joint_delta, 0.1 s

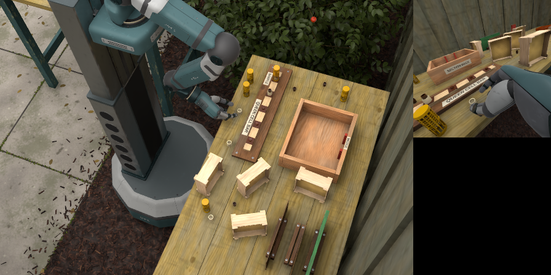R joints 4 106 116 -105 67, 372 13 36, 64 51 -58, 62 -79 0, 19, tips 15 23 125, 15 71 125, 7 43 74. Torso joints 940. Camera 800 -906 1662, -25 42 -87, 92 39 -8

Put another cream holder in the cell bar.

R505505497498499501t500500500i500500500m500500500
